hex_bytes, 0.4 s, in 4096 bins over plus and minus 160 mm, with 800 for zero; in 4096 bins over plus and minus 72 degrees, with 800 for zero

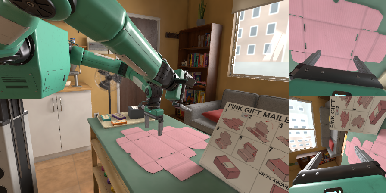R 183 132 654, 70 47 54, -23 86 -45, 110. L 49 359 845, 0 100 0, -55 0 84, 110. Base. Camera 436, 0 21 98, 100 -1 0

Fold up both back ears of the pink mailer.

9C0AB27AD65FA1ACB2000800800800800800800000800800800
